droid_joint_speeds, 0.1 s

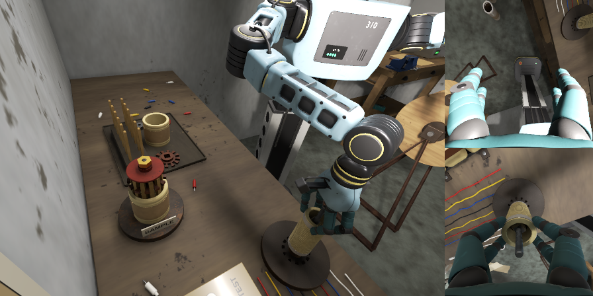R joints 81 33 -90 71 -96 83 36, 569 -194 992, -1 0 -100, -100 -5 1, 38, tips 19 -26 130, 19 28 131, -19 30 131, -19 -28 131. L joints 121 43 -94 104 -64 101 -27, 422 151 1258, 0 0 -100, 0 -100 0, 112, tips 19 66 131, 19 -66 131, -19 -66 131, -19 66 131. Torso joints 806. Base. Camera 819 -469 1390, -76 13 -63, 7 99 11

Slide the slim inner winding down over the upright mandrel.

[-0.10, -0.01, -0.04, -0.04, -0.04, -0.12, -0.02, 0.79, 0.000, 0.000, 0.000, 0.000, 0.000, 0.000, 0.000, -0.010, 0.000, 0.000, 0.000, 0.000, 0.00, 0.00, 0.00, 0.00, 0.00, 0.00, 0.00, 0.00, 0.000, 0.000, 0.000, 0.000, 0.000, 0.000, 0.000, 0.000, 0.000, 0.000, 0.000, 0.000, 0.000, 0.000, 0.000, 0.00]
